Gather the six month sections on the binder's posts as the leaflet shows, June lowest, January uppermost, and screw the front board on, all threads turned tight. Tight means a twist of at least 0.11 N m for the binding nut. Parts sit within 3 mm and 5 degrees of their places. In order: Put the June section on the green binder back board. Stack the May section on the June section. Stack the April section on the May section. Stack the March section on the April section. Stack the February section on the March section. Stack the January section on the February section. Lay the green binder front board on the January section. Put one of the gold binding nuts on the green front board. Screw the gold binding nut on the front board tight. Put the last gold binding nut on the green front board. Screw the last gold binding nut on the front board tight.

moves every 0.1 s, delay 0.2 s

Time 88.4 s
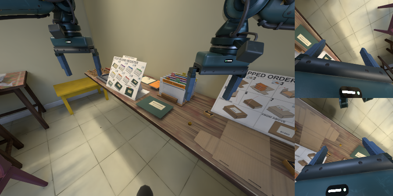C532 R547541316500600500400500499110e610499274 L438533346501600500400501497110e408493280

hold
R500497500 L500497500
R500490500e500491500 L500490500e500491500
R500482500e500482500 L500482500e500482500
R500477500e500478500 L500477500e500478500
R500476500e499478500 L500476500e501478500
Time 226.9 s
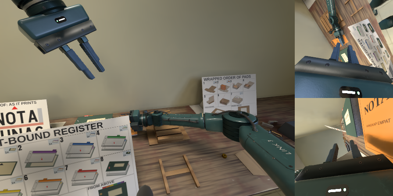C532 R464598345403520512519598496036e582563306 L467521316533593517446534423024e392498268

R537496495496517498500
R538497495495518497500
R540499494494517495500
R541499494493516494500
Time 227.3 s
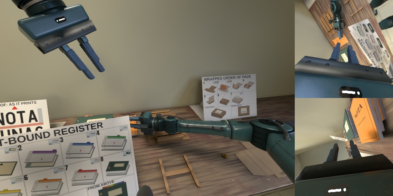C532 R481596343410525537521597485036e599565297 L467521316533593517446534423024e392498268

R542501494492516494500
R543502494492515493500
R544503493491514491500
R544504493489513491500
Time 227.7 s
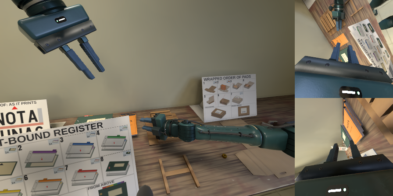C532 R500596340424538553525592469036e612559289 L467521316533593517446534423024e392498268

R545505492488512491500
R547506491488510490500
R548507491487509489500
R548509490486509489500
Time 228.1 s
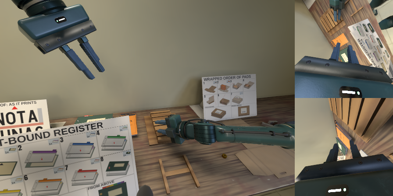C532 R520598336441557557530581450036e622548280 L467521316533593517446534423024e392498268

R549510489486508490500
R550511488486507490500
R551512487485506489500
R551513486485506489500
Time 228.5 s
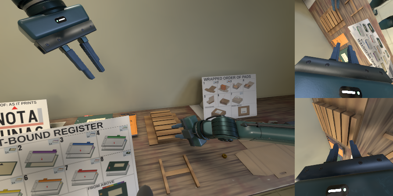C532 R539601332456573551533567433036e627542272 L467521316533593517446534423024e392498268

R551513486485505489500
R551513485485504489500
R550512484485503489500
R549512485485503489500
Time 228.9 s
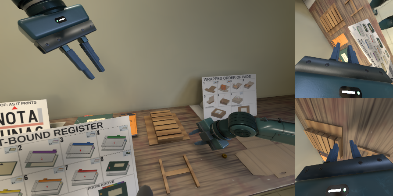C532 R564607324475591534536541417036e633541257 L467521316533593517446534423024e392498268

R547511486485503489500
R543509487485502489500
R538508488486501490500
R531506490489501492500
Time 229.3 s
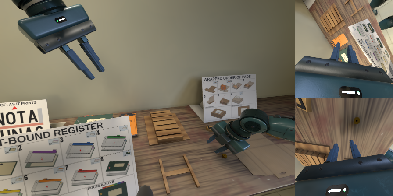C532 R581611318489598516537519409036e635542252 L467521316533593518446534423024e392498268

R524505493492501494500e499496502 Le500500500
R513503497495501496500e500496503
R504500500
hold
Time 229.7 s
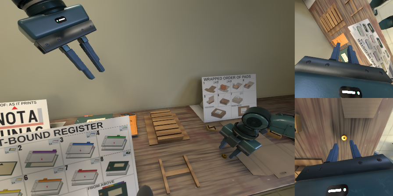C532 R594613314499600501537501407036e635541252 L467521316533593518446534423024e392498268

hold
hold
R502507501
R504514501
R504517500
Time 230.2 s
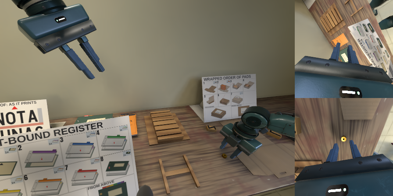C532 R594613313500600500537500407036e635541252 L467521316533593518446534423024e392498268

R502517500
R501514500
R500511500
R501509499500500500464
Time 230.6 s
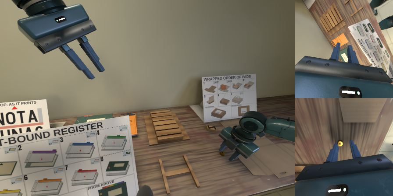C532 R595621314500600500537500407035e634542253 L467521316533593518446534423024e392498268

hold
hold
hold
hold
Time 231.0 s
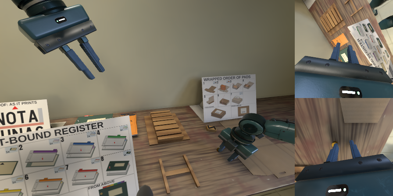C532 R595621314500600502537502407035e635542253 L467521316533593518446534423024e392498268

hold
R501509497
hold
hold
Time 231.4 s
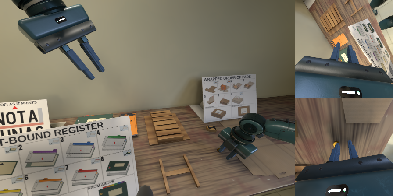C532 R595621315500600503537503407016e635542253 L467521316533593518446534423024e392498268

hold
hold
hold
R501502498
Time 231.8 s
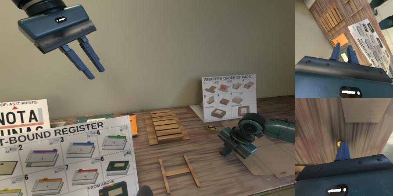C532 R595621315500600502537502407000e635542253 L467521316533593518446534423024e392498268

R501495500498500500536
R500491506
R499491510
R499494509
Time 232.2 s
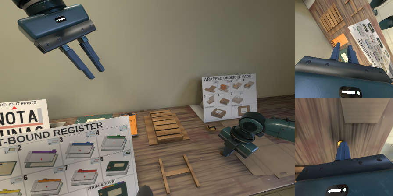C532 R595619315500600501537501407007e634542254 L467521316533593517446534423024e392498268

R500497506
R500498503
hold
hold
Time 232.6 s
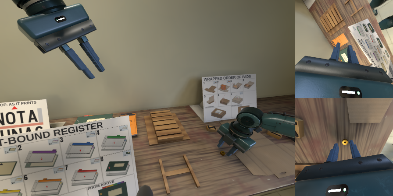C532 R595617318500600501537501407036e634541256 L467521316533593518446534423024e392498268

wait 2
R500507498
R501513497
R501515497499500500500
R500512499
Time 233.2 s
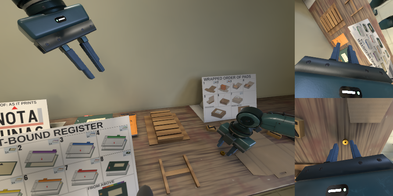C532 R595619318500600501537501407036e634542256 L467521316533593518446534423024e392498268

R500507500
hold
hold
R500500500500500500464
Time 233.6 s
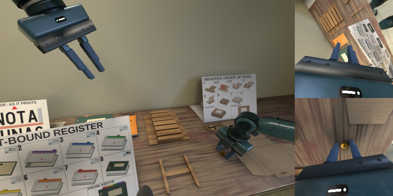C532 R595623317500600500537500407036e633542257 L467521316533593517446534423024e392498268

hold
hold
hold
hold
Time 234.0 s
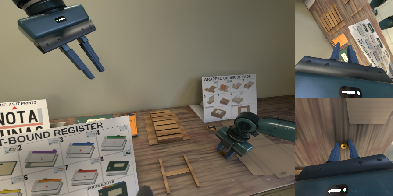C532 R595623317500600500537500407024e633542257 L467521316533593518446534423024e392498268

hold
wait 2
R500491500
R501482501500499500500
R505475506500492500500
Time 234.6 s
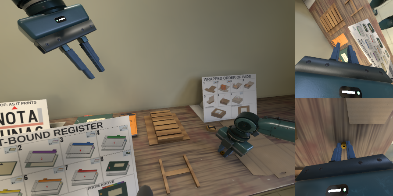C532 R595623317500600500537500407016e634542257 L467521316533593518446534423024e392498268

R511472512500483499500
R517469518500477499500e498490503
R520467522501473499500
R522466523501471499500
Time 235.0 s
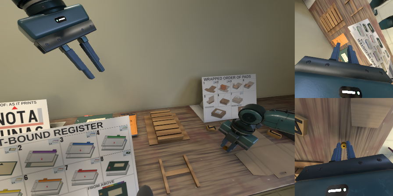C532 R598611321500600500553500415016e634540256 L467521316533593518446534423024e392498268

R522466523500471499500
R522467523500472499500
R521470521500473499500
R518475517500476500500
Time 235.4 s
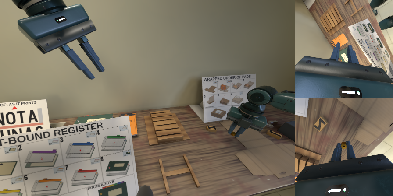C532 R607596331501600501583500444016e632536260 L467521316533593518446534423024e392498268

R514481513500480501500
R508489508500489500500
hold
hold
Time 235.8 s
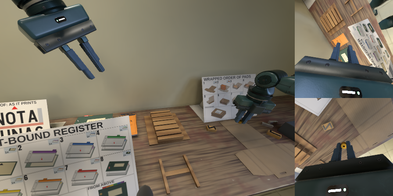C532 R615586337500600501596501474016e631534263 L467521316533593518446534423024e392498268

R500500500500500500500
hold
hold
B500502502
B499506505
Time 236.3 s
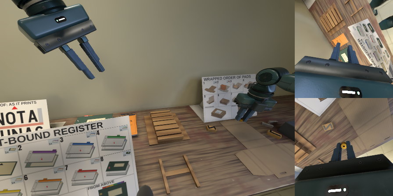C532 R615586338500600500597500474016e631534263 L467521316533593518446534423024e392498268

R499500500 B497512508
B496516512
B496520515
B495524518
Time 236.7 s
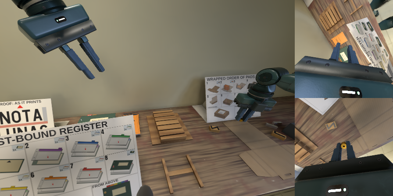C532 R615586338500600500597500474016e631534263 L467521316533593518446534423024e392498268

B494528520
B493530523
B493533525
B492535526
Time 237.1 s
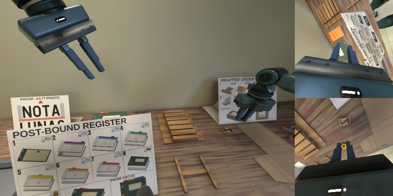C532 R615586338500600500597500474016e631534263 L467521316533593518446534423024e392498268

B492536527
B491537528
B491537528
B492537527
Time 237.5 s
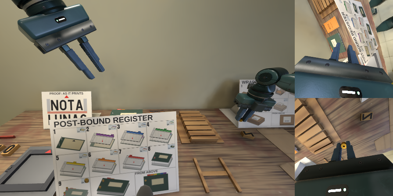C532 R615586338500600500597500474016e631534263 L467521316533593517446534423024e392498268

B492536527
B492534526
B493532524
B494529522
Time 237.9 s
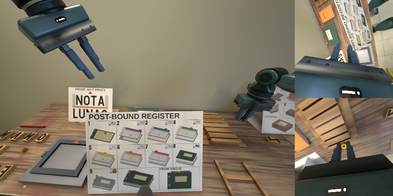C532 R615586338500600500597500474016e633534262 L467521316533593517446534423024e394498269

B494526520
B495523517
B496519514
B497515511
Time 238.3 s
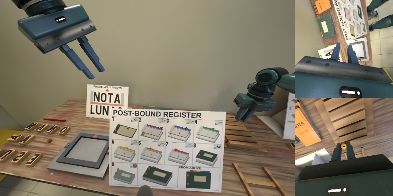C532 R615586338500600500597500474016e632534263 L467521316533593517446534423024e394498269

B498510508
B499506505
hold
B501504503
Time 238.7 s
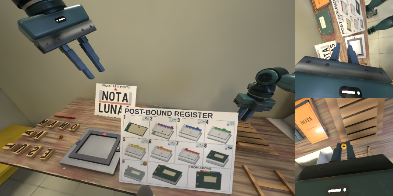C532 R615586338500600500597500474016e631534263 L467521316533593518446534423024e392498268

B502508506
B503514510
B504518513
B505523517
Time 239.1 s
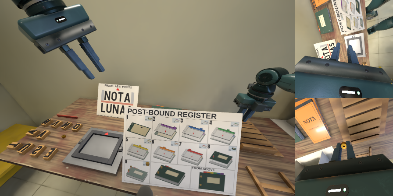C532 R615586338500600500597500474016e631534263 L467521316533593518445534423024e392498268

B506526520
B507529522
B508532524
B508535526
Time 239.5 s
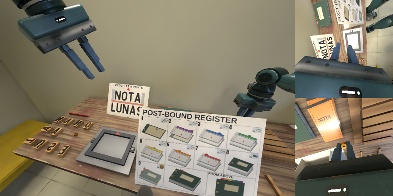C532 R615586338500600500597500474016e631534263 L467521316533593518446534423024e392498268

B508536527
B508537527
B509538528
B509538528
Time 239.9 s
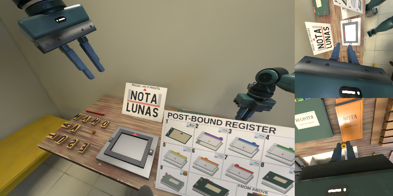C532 R615586338500600500597500474016e631534263 L467521316533593518446534423024e392498268

B508536528
B508535527
B508533525
B507531523
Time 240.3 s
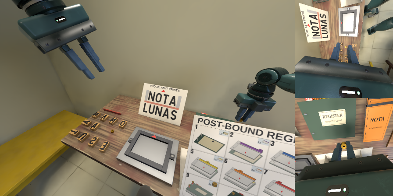C532 R615586338500600500597500474016e633534261 L467521316533593517446534423024e394498269

B506527520
B505524518
B505520515
B504515512
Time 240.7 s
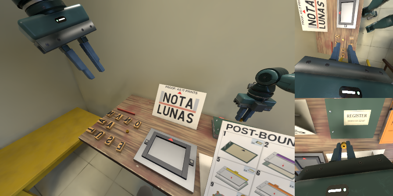C532 R615586338500600500597500474016e631534263 L467521316533593518446534423024e392498268

B503511508
B502506505
hold
hold
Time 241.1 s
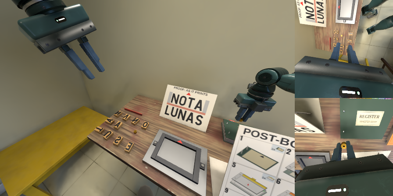C532 R615586338500600500597500474016e631534263 L467521316533593517446534423024e392498268

hold
hold
hold
hold
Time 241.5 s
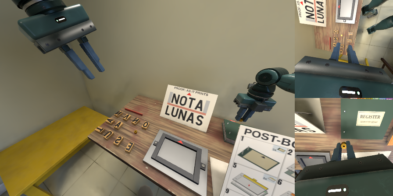C532 R615586338500600500597500474016e631534263 L467521316533593518446534423024e392498268

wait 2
L500497500
R500501500e500495500 L500494500e500494500
Re500491500 L500490500e499489500
Re501489500 L500488500e499486500
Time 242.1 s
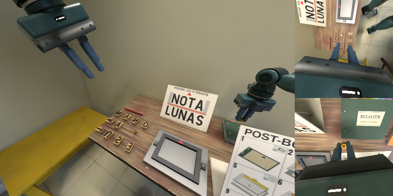C532 R615586338500600500597500474016e631534263 L467520316533593518446534423024e392498268

Re500488500 L500485500e500485500
Re500487500 L500483500e500483500
Re500486501 L500481500e500481500
Re500485501 L500480500e500480500
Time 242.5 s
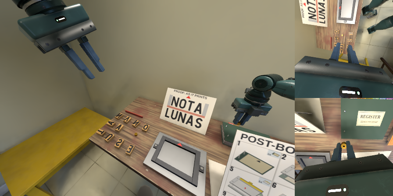C532 R615594338500600500597500474016e631535263 L467521316533593518446534423024e392498268

Re500484501 L500480500e500480500
R499500500e500484502 L500480500e500480500
Re499484502 L500481500e499480500
R500499500e499486502 L500484500e499482500
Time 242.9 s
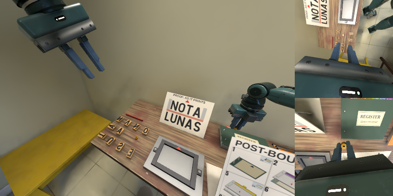C532 R615602338500600500597500474016e631538264 L467521316533593518446534423024e392499268

Re499488502 L500486500e500486500
Re499491501 L500489500e500489500
R500499500 L500491500e500492500
L500495500e500495500
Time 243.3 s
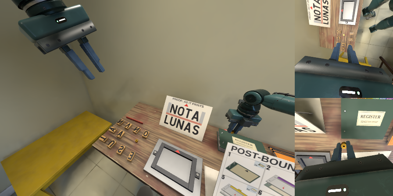C532 R615609338500600500597500474016e631539265 L467521316533593517446534423024e392499268

hold
hold
hold
hold
R501509502
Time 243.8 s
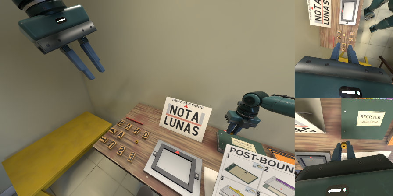C532 R615611338500600500597500474016e630539265 L467521316533593517446534423024e392498268

R502520503
R503527504
R504528505500500501500
R503525504
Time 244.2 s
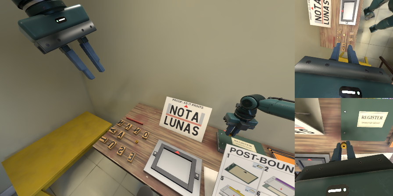C532 R615616338500600500597500474016e630540266 L467521316533593518446534423024e392498268

R503520503
R501511502
hold
R500500500
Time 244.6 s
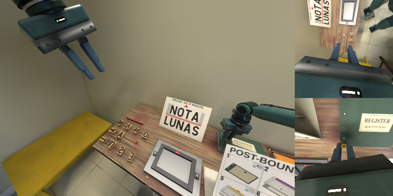C532 R617627340499600500597501475016e628544270 L467521316533593518446534423024e392498268

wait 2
R500506500
R500512500
R500515500
R500514500
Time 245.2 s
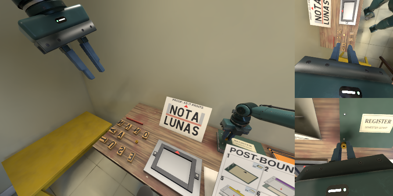C532 R617629340499600500597500474016e628545271 L467521316533593518446534423024e392498268

R500512500
R500509500500500499500
R500506500
R500505500
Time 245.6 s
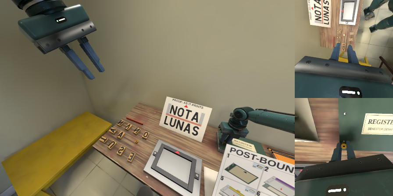C532 R617634340499600500597501475016e627546272 L467521316533593518446534423024e392498268

R500504500e498497505
R500504500e498499505
hold
R500501500
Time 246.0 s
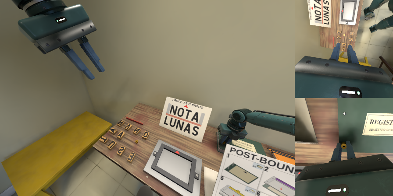C532 R617637340500600500597500475016e626546274 L467521316533593518446534423024e392498268

hold
hold
R500502500500508500500
R500504500500519500500
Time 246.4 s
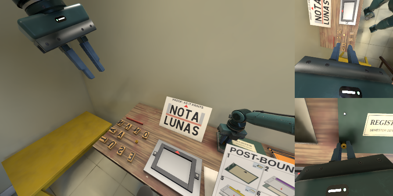C532 R617637340500600500597500475016e626546274 L467521316533593518446534423024e392498268

R500503500499534500500
R500501500499546500500
R500501500500553501500e500498500
R500501500500554500500
